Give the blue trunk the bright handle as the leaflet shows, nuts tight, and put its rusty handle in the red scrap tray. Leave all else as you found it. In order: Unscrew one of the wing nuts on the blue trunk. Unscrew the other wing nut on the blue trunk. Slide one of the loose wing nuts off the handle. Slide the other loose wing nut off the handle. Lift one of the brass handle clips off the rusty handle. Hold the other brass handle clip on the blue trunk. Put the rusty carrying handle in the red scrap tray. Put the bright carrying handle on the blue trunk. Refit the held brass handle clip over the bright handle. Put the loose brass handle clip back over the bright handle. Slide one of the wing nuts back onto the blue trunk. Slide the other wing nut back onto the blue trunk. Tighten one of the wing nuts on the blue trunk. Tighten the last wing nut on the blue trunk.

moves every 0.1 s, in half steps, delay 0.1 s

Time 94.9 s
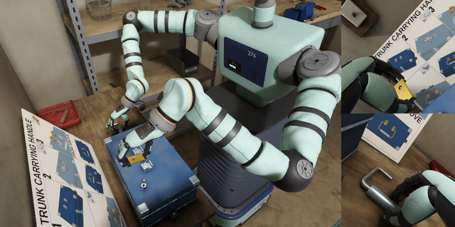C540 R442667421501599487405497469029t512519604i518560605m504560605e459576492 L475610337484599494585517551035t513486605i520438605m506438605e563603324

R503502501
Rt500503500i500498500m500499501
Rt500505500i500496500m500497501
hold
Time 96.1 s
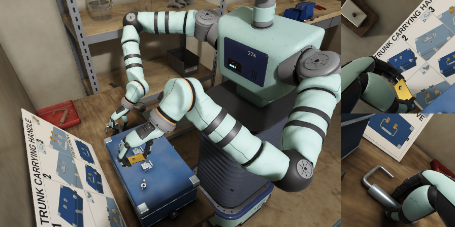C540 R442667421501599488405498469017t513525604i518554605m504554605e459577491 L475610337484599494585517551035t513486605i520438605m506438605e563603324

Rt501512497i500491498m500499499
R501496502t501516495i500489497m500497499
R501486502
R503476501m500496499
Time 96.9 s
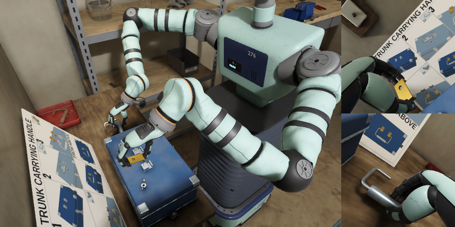C540 R442660421499599486405495469013t512527604i518552605m504553605e459574494 L475610337484599494585517551035t513486605i520438605m506438605e563603324

R506418503488494523500e509470532
R505406501486494527500e512472537
R508406498484494528500e513478534
R516412491483492526500e511480526
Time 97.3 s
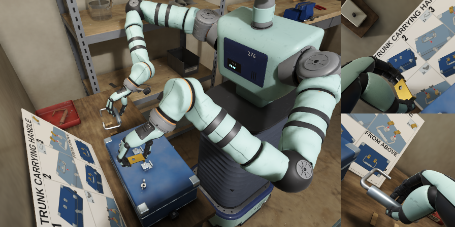C540 R442641421482595476409474467013t512527604i518551605m503553605e462567501 L475610337484599494585517551035t513486605i520438605m506438605e563603324

R530428476490492518500e502484496
R544446456498492508500e492486470
R557470439504492495500e485492439
R565492429509494488500e482494413
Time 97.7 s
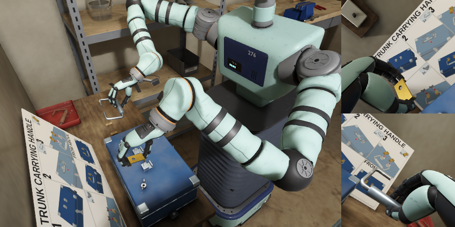C540 R447628415473591469415463464013t512527604i518551605m503553605e463563502 L475610338484599494585517551035t513486605i520438605m506438605e563603324

R569502425512494486500e486492397
R571504424511494484500e494494395
R572504425511494484500e500496401
R571506428512492486500e509498400
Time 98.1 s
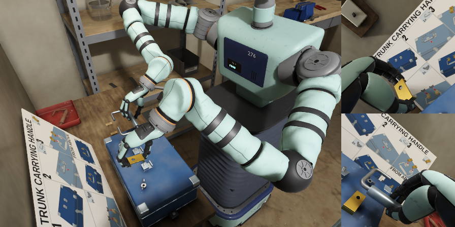C540 R464629397486596476413477457013t512527604i518551605m503553605e460562481 L475610337484599494585517551035t513486605i520438605m506438605e563603324

R570508426510492485500t503514496e515500403
R567510428508494486500
R560512437505494493500
R553512448
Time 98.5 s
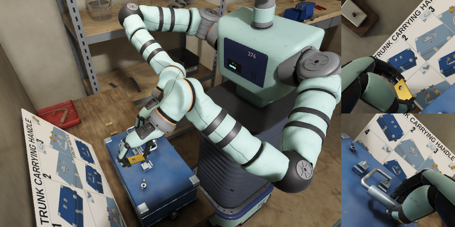C540 R480632381497599484413490451013t513527604i518552605m503553605e463562459 L475610337484599494585517551035t513486605i520438605m506438605e563603324

R541512462498498501500
R529508474498498501500
R515502489
R504498500
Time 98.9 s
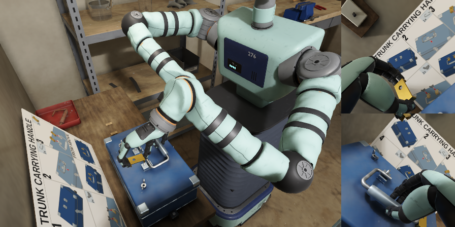C540 R487635373498599484414490449013t513527604i518552605m503553605e467565447 L475610337484599494585517551035t513486605i520438605m506438605e563603324

hold
R501496502
R501496502498500501500
R499502503487502501500
R499508505478504501500
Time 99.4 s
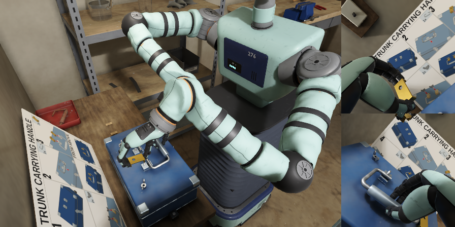C540 R487635372497598482414488450013t513527604i518552605m503553605e467565446 L475610337484599494585517551035t513486605i520438605m506438605e563603324

R499508505482502501500
R500506504492500502500
R502506503
R503506501499500503500
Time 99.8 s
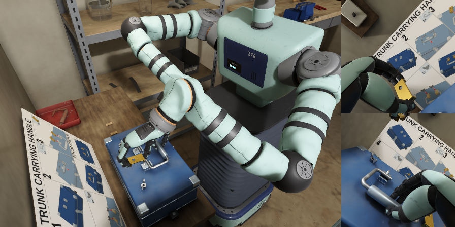C540 R487638372496596472414482452013t513527604i518552605m503553605e466570448 L475610337484599494585517551035t513486605i520438605m506438605e563603324

R503506501
R502506503498500501500
R502502503498500501500
R504498502
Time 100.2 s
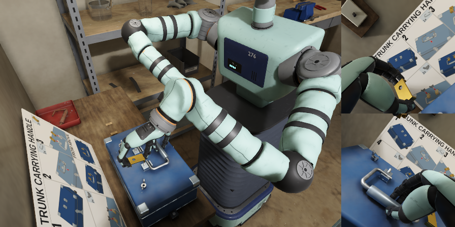C540 R487640373495596471414481452013t513527604i518551605m503553605e466572448 L475610337484599494585517551035t513486605i520438605m506438605e563603324

R505496504
R505496504
R505498504i498490496
hold
hold
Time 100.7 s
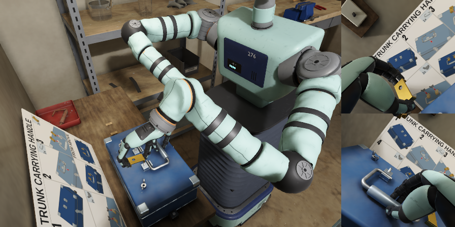C540 R488640373494596471414480452013t513528604i518552605m503553605e466572448 L475610337484599494585517551035t513486605i520438605m506438605e563603324

Rt502509497i500492497m500496499
Rt501503499i500497499m500499499
Rt500499500i501500500m500501500
Rt500499500i500501500m500501500
Rt500498500i500501500m500501500
Rt500497500i500502500m500502500
Rt500493500i500505500m500505500
Rt500493500i500507499m500507500
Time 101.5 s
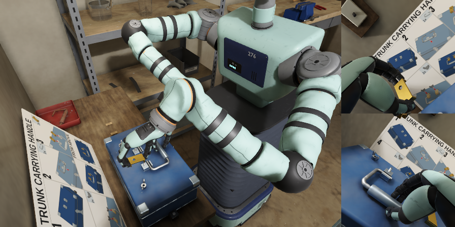C540 R488640373494596471414481452018t513525604i518556606m503557605e466572448 L475610337484599494585517551035t513486605i520438605m506438605e563603324

Ri500504500m500504500
Rt500497500m500501500
R501494502t500498500m500499500
R501484502t500498500e503484498
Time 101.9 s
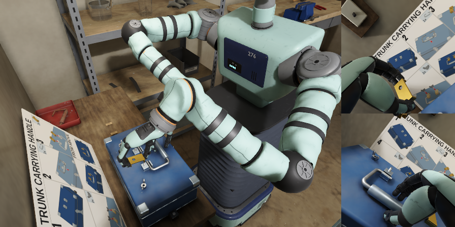C540 R488640373494596471414481452030t512519604i518561605m503562605e466572448 L475610337484599494585517551035t513486605i520438605m506438605e563603324

R499472503m500499500e502476503 L502500503
R494466510501498502500 L503516517500500496500
R484468521503494505500 L504534530501498490500
R466476536503488510500 L504552542504498484500
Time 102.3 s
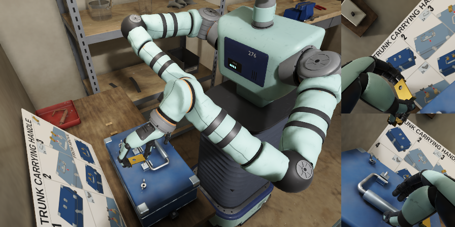C540 R487635374494596471415480452031t512518604i518561606m503561605e466567449 L476612339485599494585515551035t513486605i520438605m506438605e563604324

R449484551505482513500t500497500i500503500m500503500 L504566551505500481500
R439486561507480517500t500492500i500508500m500509500e480482584 L505570555506500483500
R435486566508478518500t500487500i500513500m500514500e484478595 L507566552505498485500
R433486567508476518500t500483500i500516500m500516500e491480603 L507552540503498489500
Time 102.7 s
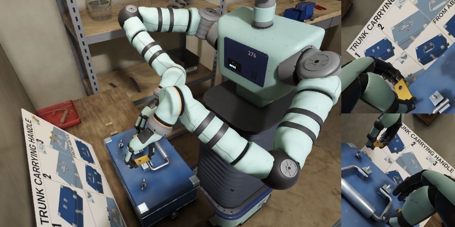C540 R478632382489596474422475443034t512516604i518563606m503562605e461563464 L476624347497600497586504552035t513486605i520438605m506438605e560609329

R433484567508476518500t500482500i500517499m500517500e500482602 L507536531
R433486567508476518500t501484499i500514499m500515500e507482603 L506520518
R431486568508476521500i500509499m500510500
R431486568508478521500i500504499 Lt500491499i500504500m499503500
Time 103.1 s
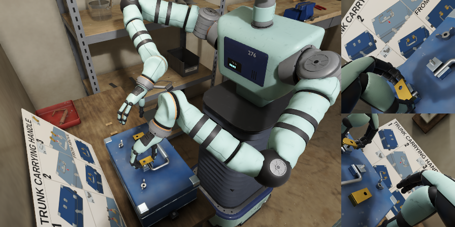C540 R460629399479595477440469426079t512494604i518585605m503585606e461559488 L478636355503600499585498553035t513486605i520438605m506438605e559613333

R433488567508478518500
R437486562507478517500
R443486557507480517500
R454488548507484512500
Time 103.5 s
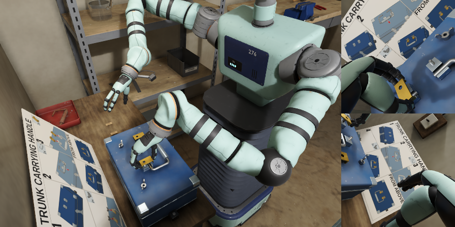C540 R445626414469592478459466415081t513490603i518587605m503589605e466556508 L478636356503600499585498552035t512485605i520438606m505437606e559613333

R466490536505488509500
R482492517501494506500
R496496505501498502500
hold
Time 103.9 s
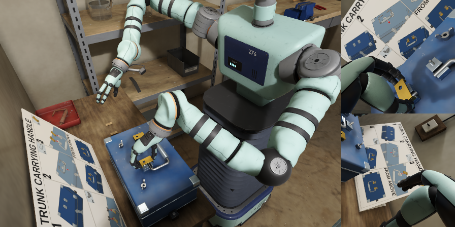C540 R436625422464591478470466411081t513490603i518586605m503589605e470556516 L478636356503600499585498552035t512485605i520438606m505437606e559613333

hold
L503496501
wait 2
R503494498 L504496500
hold
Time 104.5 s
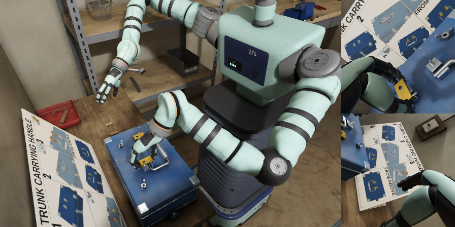C540 R436625422464591478470467410081t513490603i518586605m503589605e470556516 L478636356503600499585498552035t512485605i520438606m505437606e559613333

hold
hold
L503498498499500503500
L503500498498500504500
L504502500
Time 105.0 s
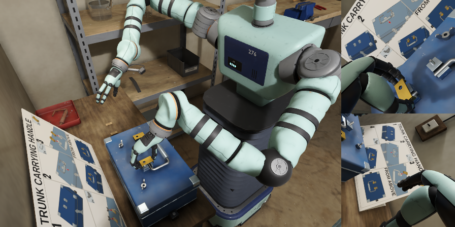C540 R436625422464591478470467410081t513490603i518586605m503589605e470555516 L478636355502600499585499552035t512485605i520438606m505437606e559613333

L504502500499500503500
L503504501
L502506499
L502506499
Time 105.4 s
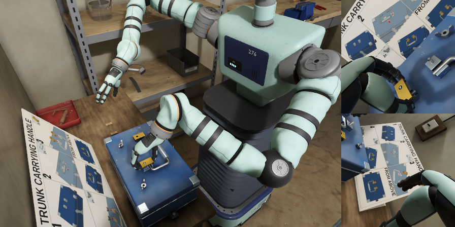C540 R436625422464591478470467410081t513490603i518586605m503589605e470555516 L478638355501600498585500552035t512485605i520438606m505437606e560614333

L503504501
L503504501
L504504500
hold
